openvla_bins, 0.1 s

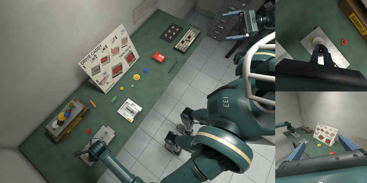R 429 -314 681, -98 8 18, -6 -99 13, 110. L -266 341 811, -41 37 83, -2 -92 40, 17. Base. Camera 961, -2 -41 -91

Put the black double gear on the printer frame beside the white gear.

128 128 128 128 128 128 255 129 129 129 128 129 130 18 128 128 128
